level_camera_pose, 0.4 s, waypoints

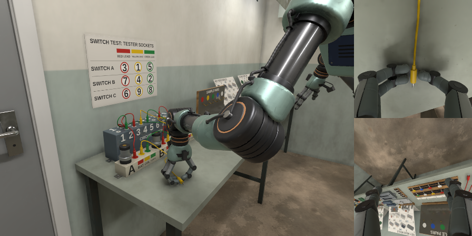R 639 196 999, -3 89 45, -87 19 -45, 126, tips 0 -75 146, 12 74 147, -12 74 147. L 11 419 640, 0 100 -1, 90 0 44, 14, tips 0 17 130, 12 -15 131, -12 -15 131. Base. Camera 420, 0 28 96, 100 -1 0
R660549500497589545413519455126t500500500i500500500m500500500 L503605410500600499590500544014t500500500i500500500m500500500 B500500500

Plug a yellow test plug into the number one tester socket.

L503605410500600500590500544004t500495500i500505500m500505500
